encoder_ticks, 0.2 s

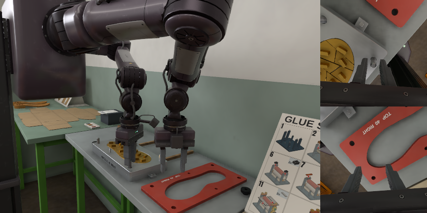R joints 106 78 -130 131 -69 -13 80, 309 -303 94, 0 0 -100, 86 -51 0, 48. L joints 87 -16 -112 95 -69 -5 -39, 266 -129 64, 0 0 -100, -87 -49 0, 24. Torso joints 822. Base. Camera -118 -775 399, 61 77 -19, 79 -61 3
3258,2936,563,3537,1265,1898,2953,48,3041,1866,774,3133,1264,1993,1600,24,822,0,0,2048

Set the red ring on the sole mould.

3258,2933,564,3536,1265,1900,2957,48,3057,1881,798,3137,1245,2010,1621,24,822,0,0,2048
